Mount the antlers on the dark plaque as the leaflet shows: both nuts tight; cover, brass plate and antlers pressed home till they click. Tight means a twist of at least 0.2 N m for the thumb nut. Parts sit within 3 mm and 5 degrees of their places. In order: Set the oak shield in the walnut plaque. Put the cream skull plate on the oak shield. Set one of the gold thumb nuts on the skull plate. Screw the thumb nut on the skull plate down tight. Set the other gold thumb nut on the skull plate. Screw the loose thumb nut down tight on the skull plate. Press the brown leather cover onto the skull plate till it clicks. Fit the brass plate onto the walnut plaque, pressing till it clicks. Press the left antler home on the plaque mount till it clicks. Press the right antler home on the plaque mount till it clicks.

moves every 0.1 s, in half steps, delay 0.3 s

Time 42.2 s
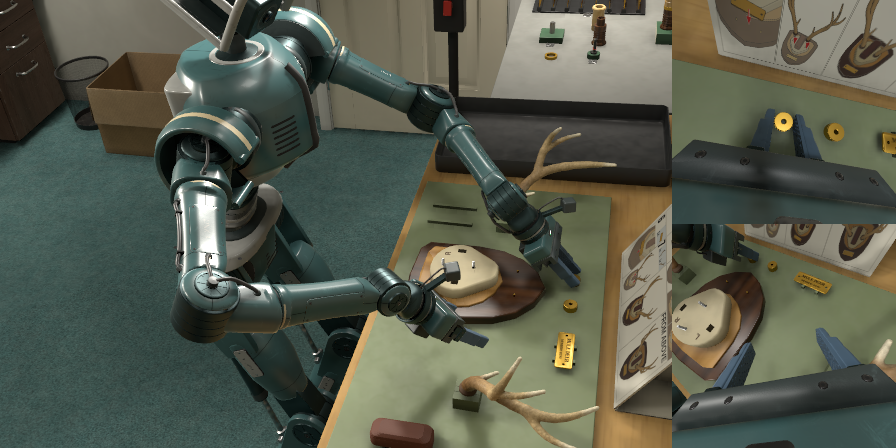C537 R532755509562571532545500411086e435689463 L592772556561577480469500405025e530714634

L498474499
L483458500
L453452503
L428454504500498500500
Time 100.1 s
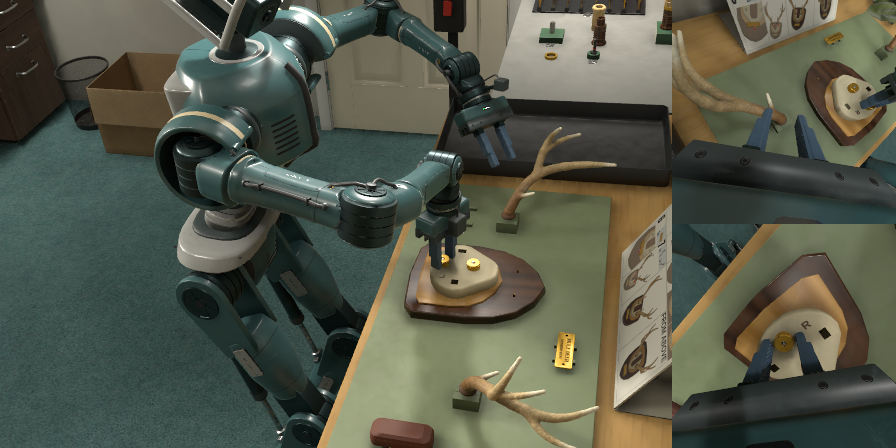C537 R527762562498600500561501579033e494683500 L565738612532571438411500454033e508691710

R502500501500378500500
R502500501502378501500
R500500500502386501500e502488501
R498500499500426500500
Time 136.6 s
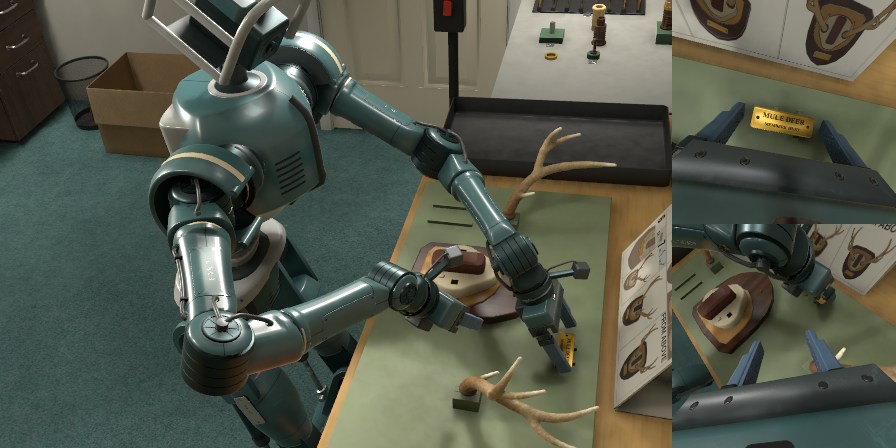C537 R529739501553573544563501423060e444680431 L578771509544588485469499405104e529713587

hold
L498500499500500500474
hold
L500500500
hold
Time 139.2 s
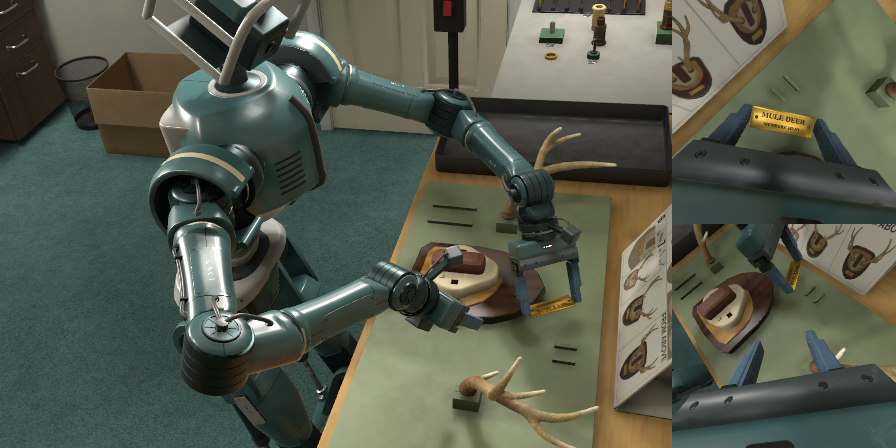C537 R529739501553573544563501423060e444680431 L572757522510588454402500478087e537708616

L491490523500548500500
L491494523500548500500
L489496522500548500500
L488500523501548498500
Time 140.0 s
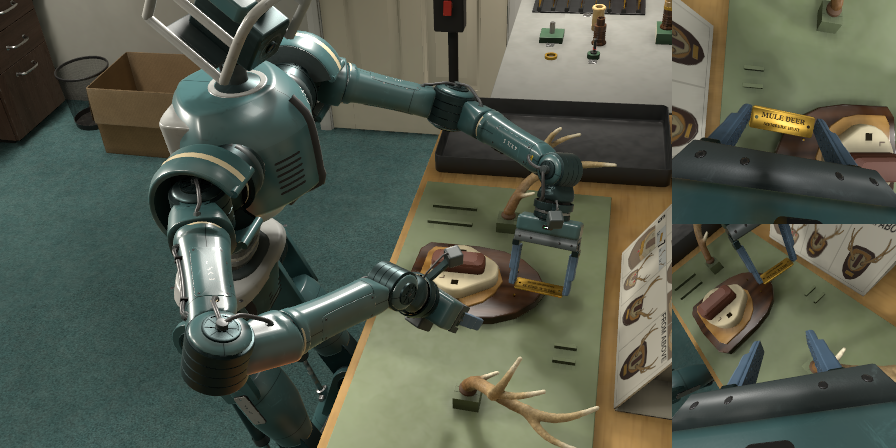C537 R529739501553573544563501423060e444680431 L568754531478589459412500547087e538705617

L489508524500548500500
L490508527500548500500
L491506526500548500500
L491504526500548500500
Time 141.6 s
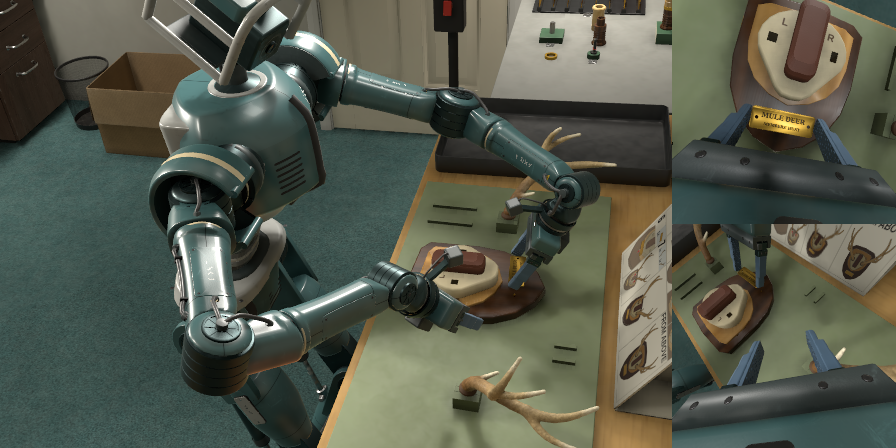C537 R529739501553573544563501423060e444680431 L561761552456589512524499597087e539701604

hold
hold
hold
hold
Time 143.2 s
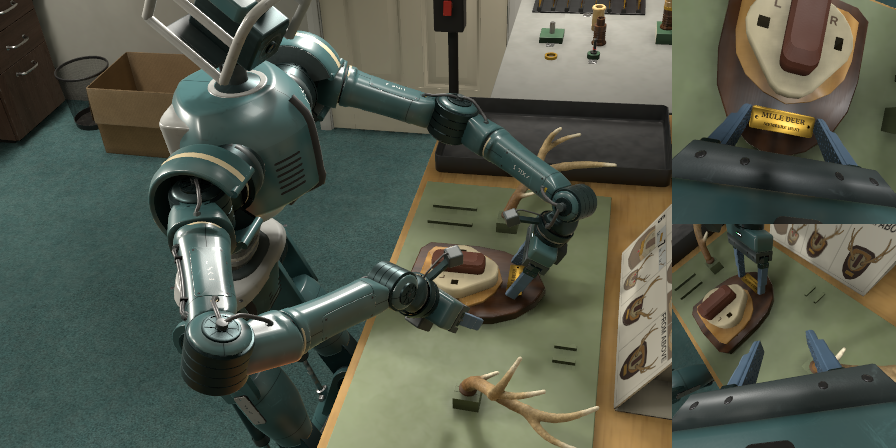C537 R529739501553573544563501423060e444680431 L561767553457589514528498596087e537704602

L500500500
hold
hold
hold
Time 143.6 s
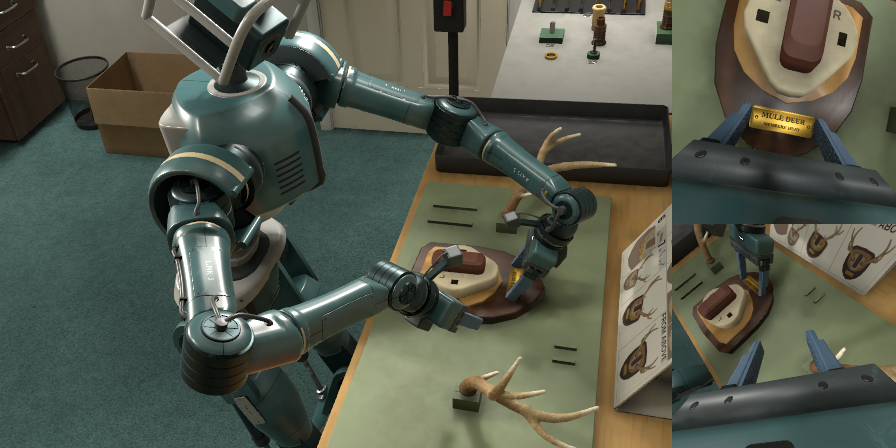C537 R529739501553573544563501423060e444680431 L561769553457589513528499596087e537704602

hold
hold
L499500502500500500513
hold
hold
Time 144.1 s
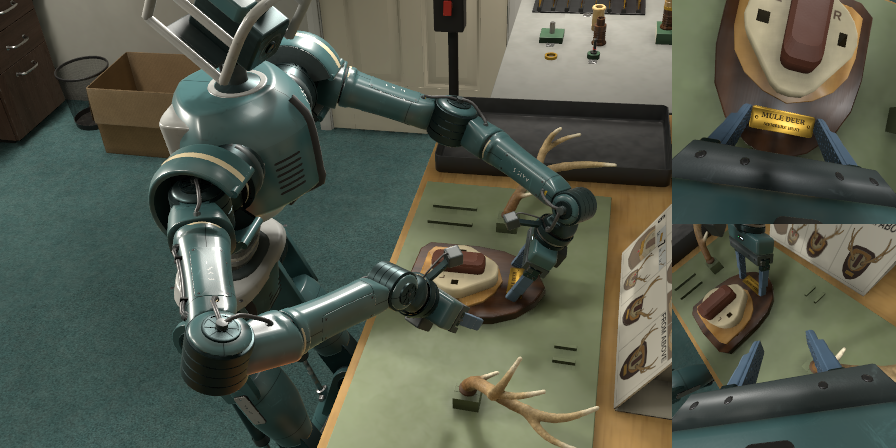C537 R529739501553573544563501423060e444680431 L561769553457589514528499596087e537704602

hold
L500498500
L502490501500498500500
L502482501499498502500
L500484500499498502500
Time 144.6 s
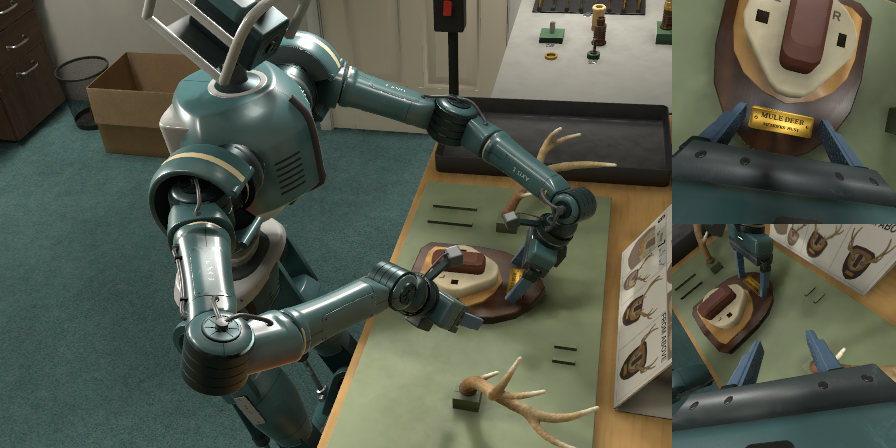C537 R529739501553573544563501423060e444680431 L561769554457589514528499596100e537704602

hold
L500500500
hold
L500500500500500500460
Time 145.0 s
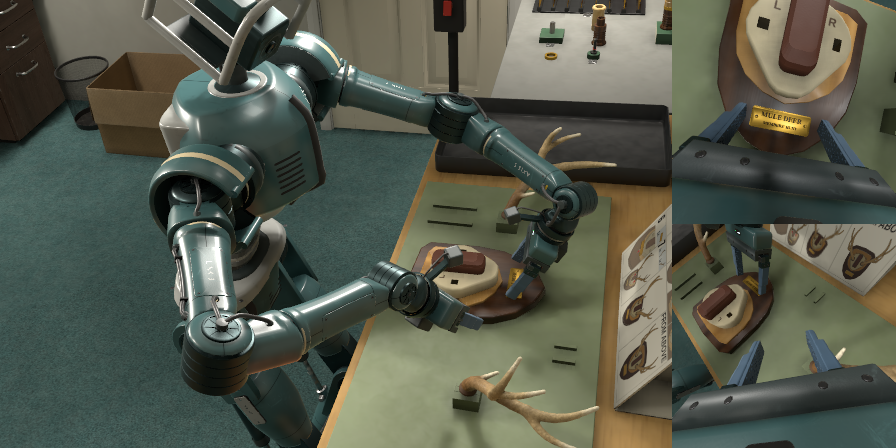C537 R529739501553573544563501423060e444680431 L561766554456589513527499596100e538703603

L500500500500500500460
L500500500500500500460
L500500500500500500460
L500500500500500500461
hold
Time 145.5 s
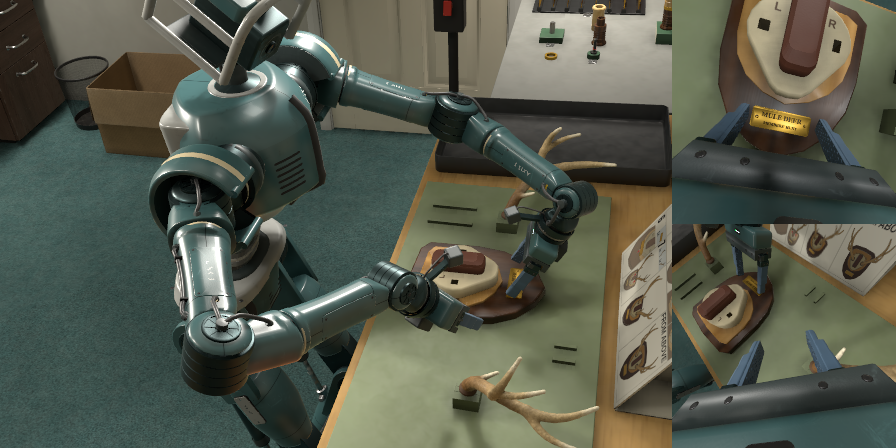C537 R529739501553573544563501423060e444680431 L561766554456589513526499596088e538703603

hold
hold
hold
hold
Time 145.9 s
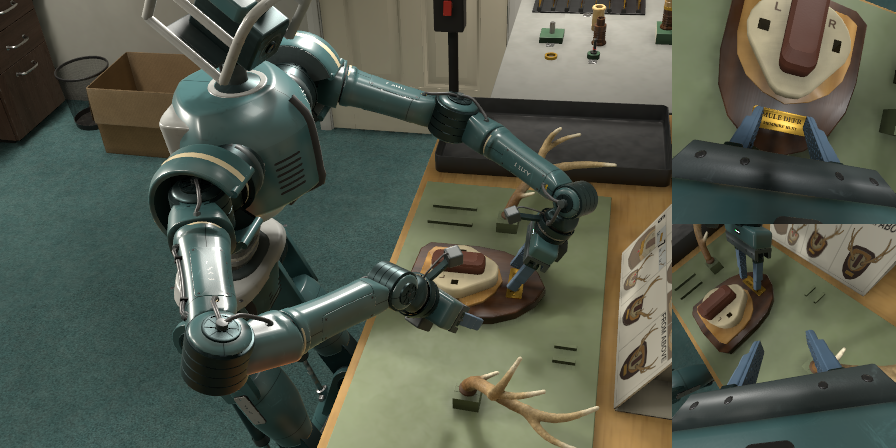C537 R529739501553573544563501423060e444680431 L561766554456589513526499596052e538703603

L500502500
L501506498
L500510497
L498512499
L500512500
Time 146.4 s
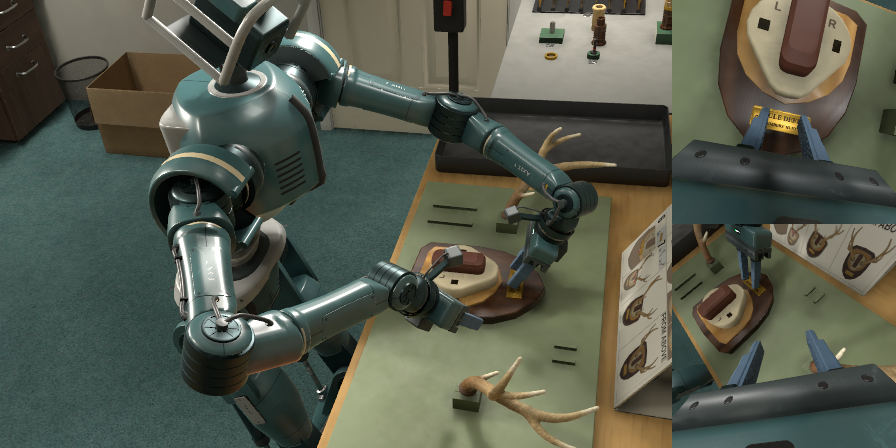C537 R529739501553573544563501423060e444680431 L561766554456589513526499596040e538703603

L500512503
L500516503
L499520504
L499524504501500498500
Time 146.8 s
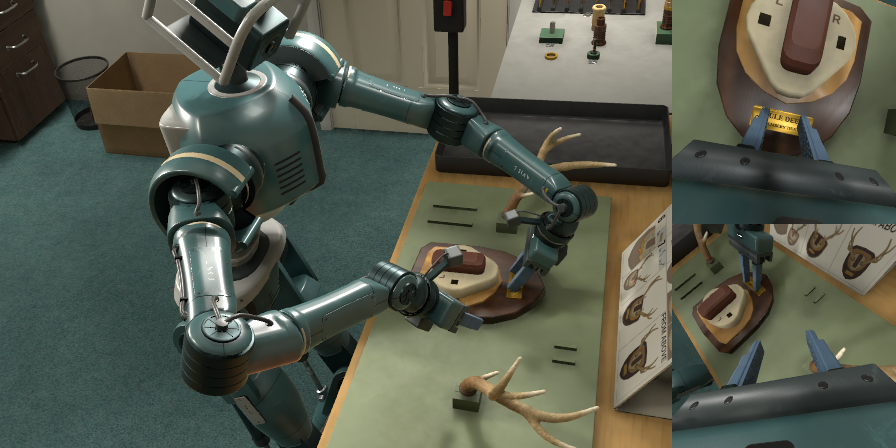C537 R529739501553573544563501423060e444680431 L561768553456589512526500596040e537704602

L498530506
L498534506
L498536506
L497542508
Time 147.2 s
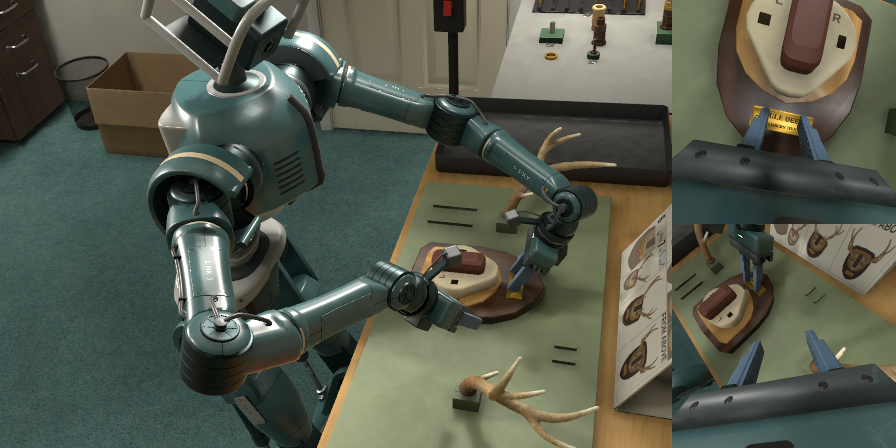C537 R529739501553573544563501423060e444680431 L561768553456589512527500596040e537704602

L503504500500500500500
hold
L503504500
hold
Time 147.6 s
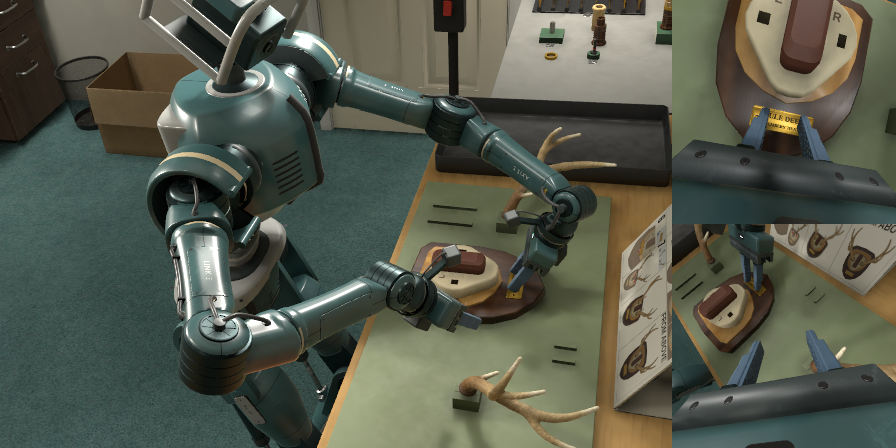C537 R528739501553572544563501423060e444680431 L561768553456589512527500596040e537704602

hold
hold
L500502500
L500500500
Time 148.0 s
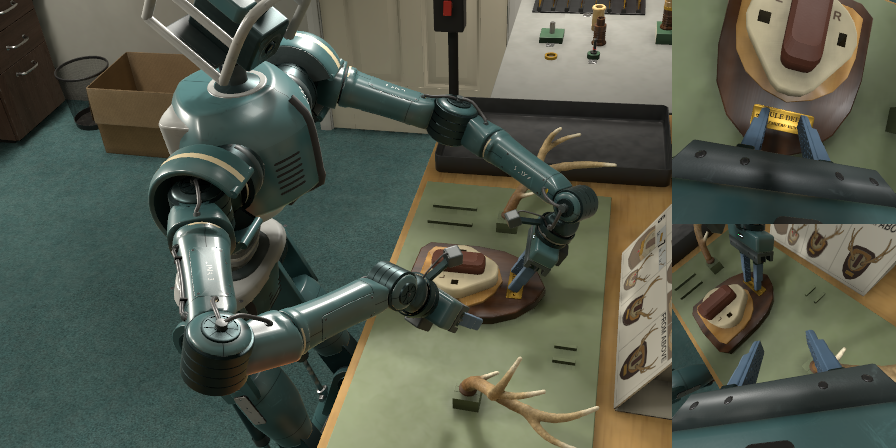C537 R529739501553573544563501423060e444680431 L562768553456589512527500596040e537704602

L500498500
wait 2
R500520500 L500482503501496498506
R500540500 L501466506504488495500
R500556503 L502468511507474490500
R500558503 L501480518512460487500
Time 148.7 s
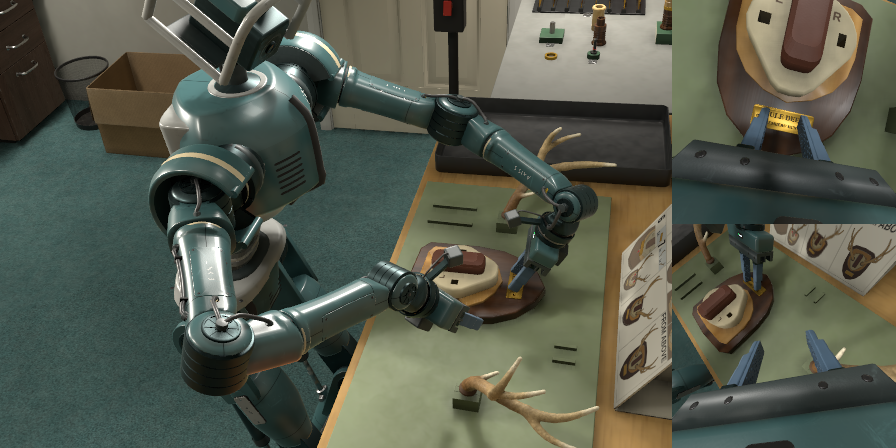C537 R529739501553573544563501423060e444680431 L561768553456589512527500596040e537704602

R500550500 L502490521514452485500
R500536500 L502494521513450482500
R500520500 L501496523514450481500
L501494523516448482500
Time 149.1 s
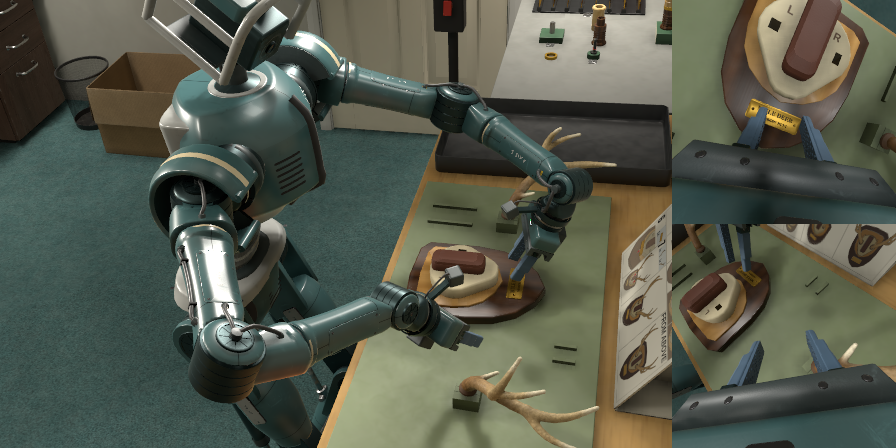C537 R529750501552573544563501423060e447685431 L562762556460591509509494599046e539702610

L501496523516448482500
L501496523514448481500
L502494524514450481500
L502494524515450484500
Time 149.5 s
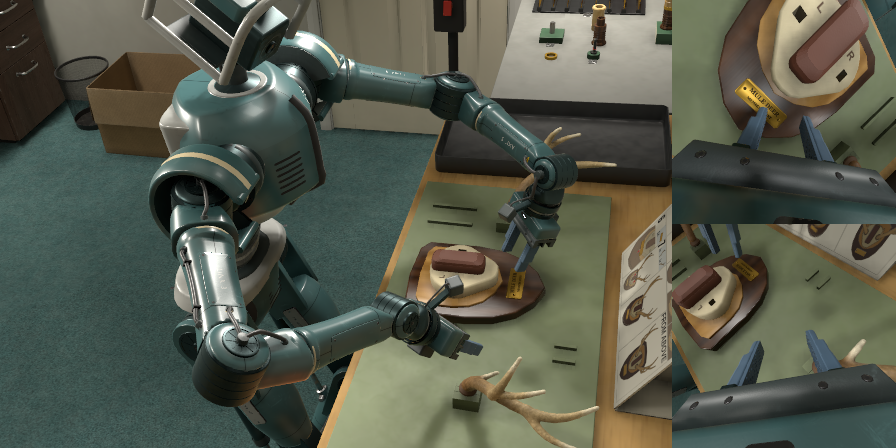C537 R529755501553573544563501423060e447687432 L562761561471596506466484593046e539701621

L502494524515448484500
L503494527514448481500
L501494526514450481500
L501494526516448482500
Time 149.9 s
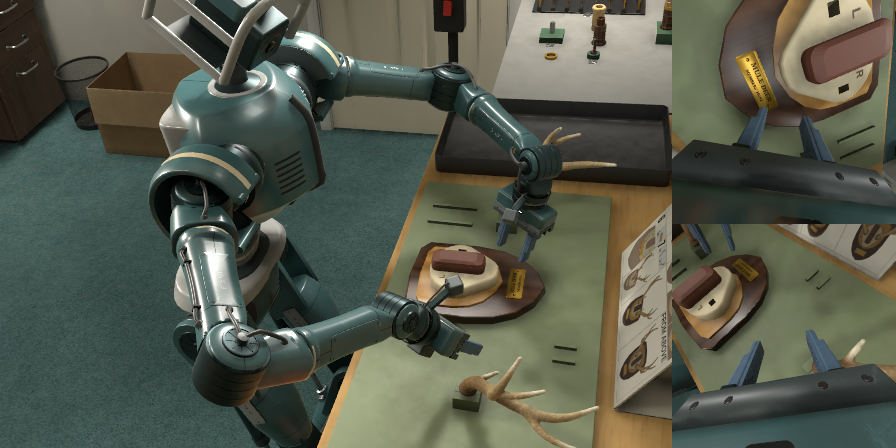C537 R529755501553573544563501423060e447687432 L562760566482598507432483572046e539700629

L501494526516448482500
L500494527516448482500
L500494527514450481500
L500494527514450481500
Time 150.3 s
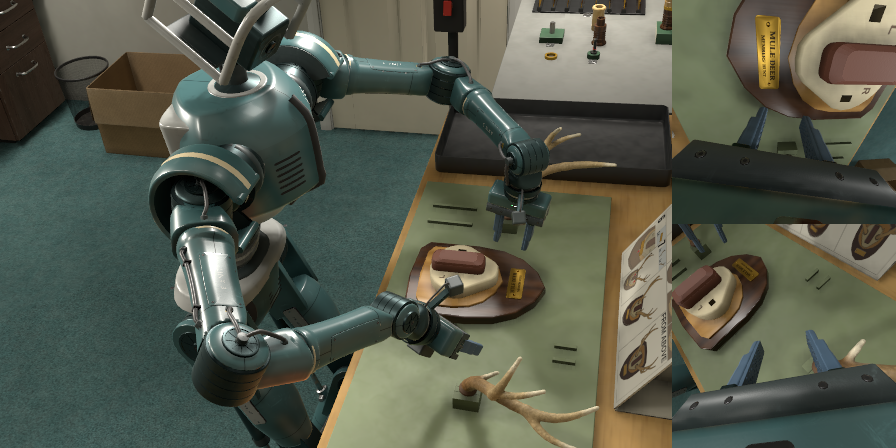C537 R529755501553573544563501423060e447687432 L562759571491599512411487544046e538698633

L500492527511448481500
L499492524506448482500
L499494524500448483500
L499494524494448481500
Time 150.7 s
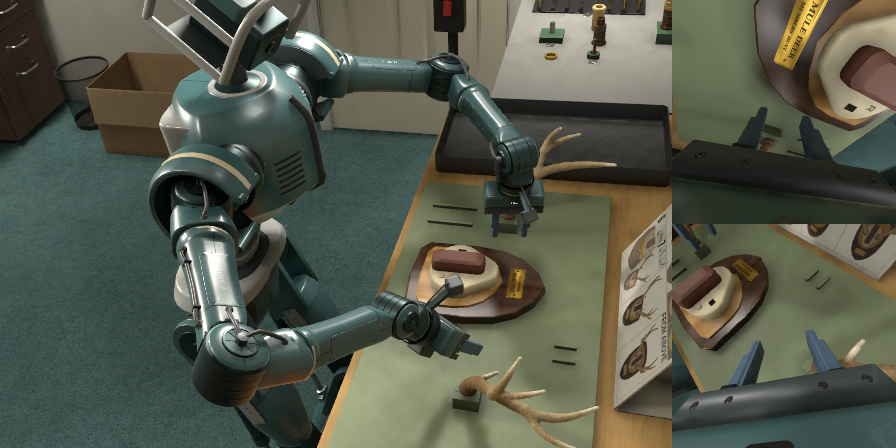C537 R529755501553573544563501423060e447687432 L562757577500598521400500502046e538698636

L499494522490448480500
L499494522488448479500
L502494521485450479500
L502494521485450479500
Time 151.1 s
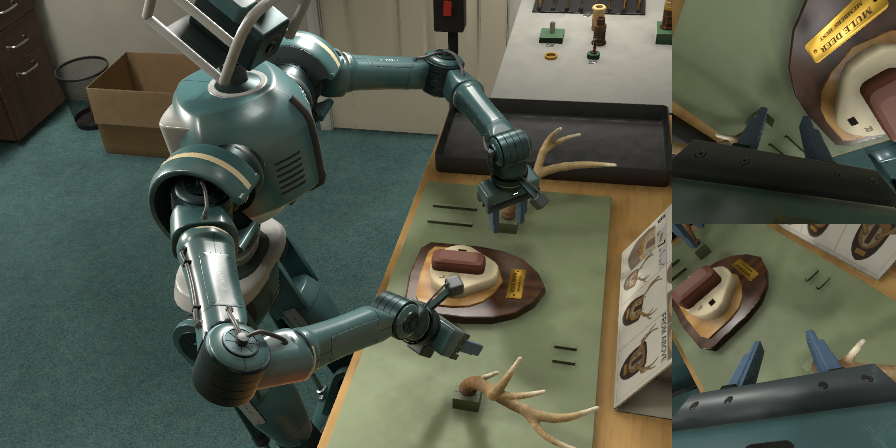C537 R529755501553573544563501423060e447687432 L562755582505598520407512464046e536698641

L501494523485450479500
L501494523485450479500
L502492524485450479500
L501494523487450480500
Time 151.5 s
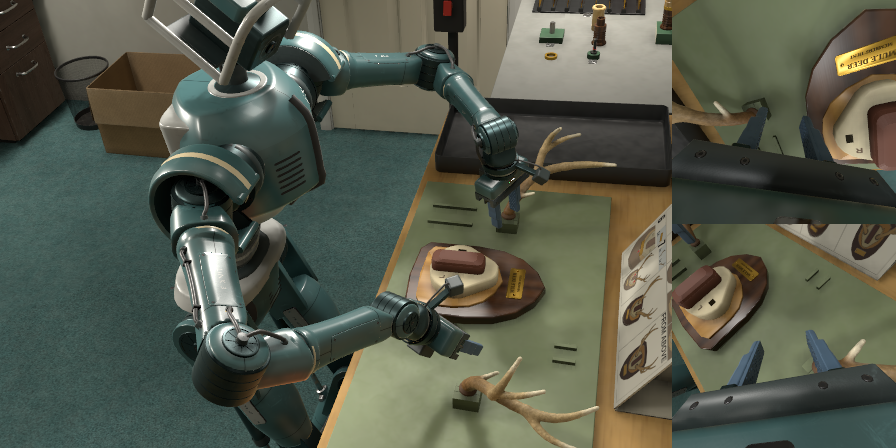C537 R529755501553573544563501423060e447687432 L562754587514598513430519432046e532698650

L501494523487450480500
L502494524485450479500
L502492524485448479500
L502492524485448479500
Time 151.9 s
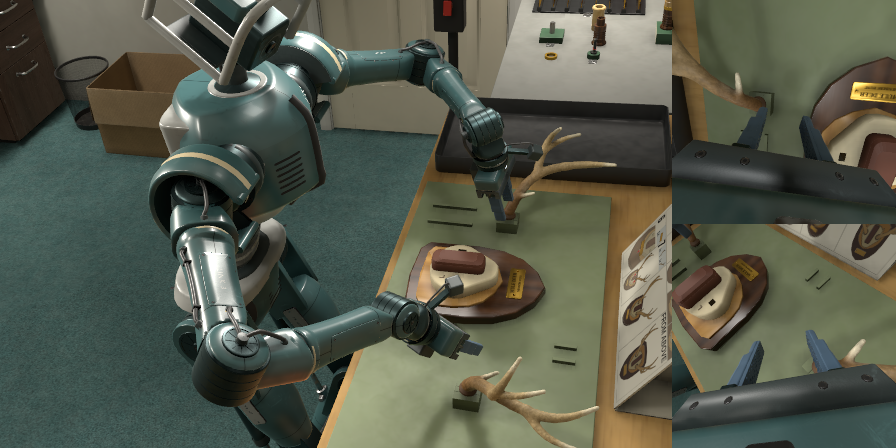C537 R529755501553573544563501423060e447687432 L563753592524597510462519409046e528699657

L501492526487450478500
L501492526487450478500
L501492526487450480500
L501494526486452482500
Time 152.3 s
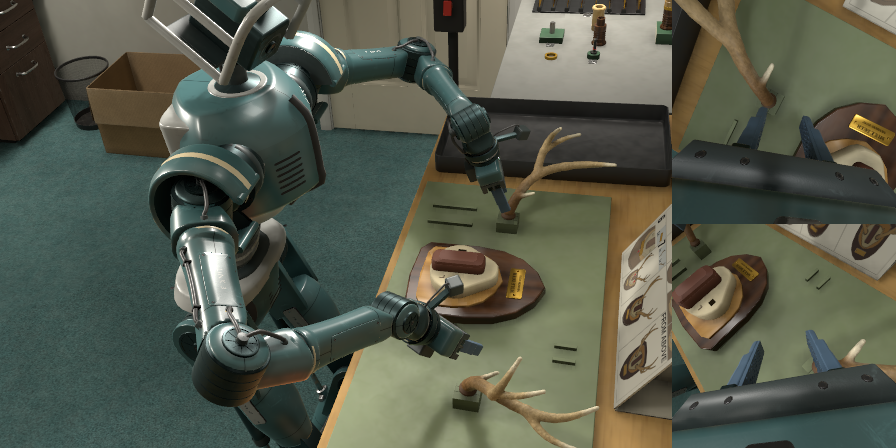C537 R529755501553573544563501423060e447687432 L563751597535593510501511401046e524699663

L503498522487458483500
L506504519491466486500
L510516517494478491500
L513526512498490496500
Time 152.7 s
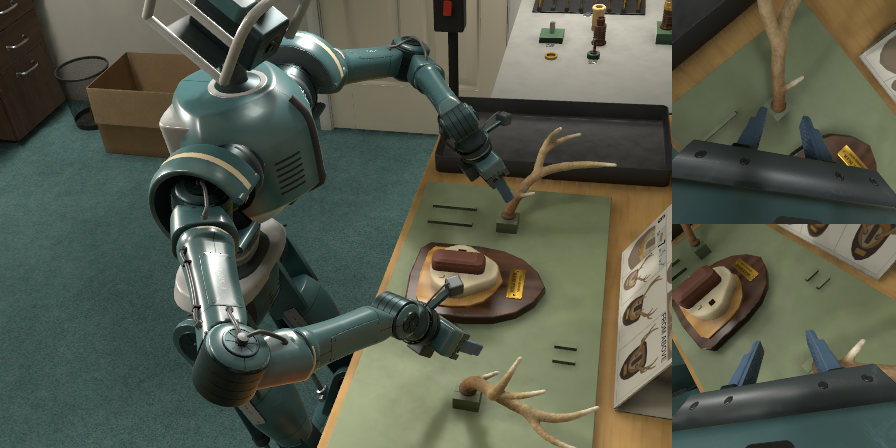C537 R529755501553573544563501423060e447687432 L563750602543589514533500405046e520700666

L510520507
L504508501
hold
L500500500500500500500
